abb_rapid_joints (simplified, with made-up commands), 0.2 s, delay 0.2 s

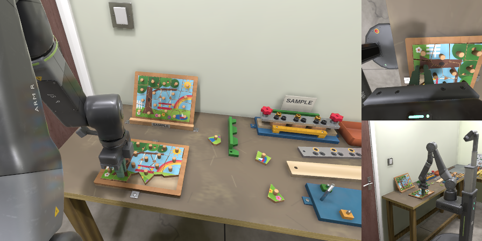R joints -19 36 118 0 26 -74, 393 47 836, 0 0 -100, 100 7 0, 10. Torso joints 449. Base. Camera 27 -186 1331, 79 12 -60, 16 -99 2
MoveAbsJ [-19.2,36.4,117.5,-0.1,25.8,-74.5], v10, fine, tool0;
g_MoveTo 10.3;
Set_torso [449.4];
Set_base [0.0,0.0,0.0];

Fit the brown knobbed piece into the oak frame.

MoveAbsJ [-19.4,36.8,117.7,-0.2,25.2,-74.2], v10, fine, tool0;
g_MoveTo 23.3;
Set_base [-0.1,-0.2,0.0];
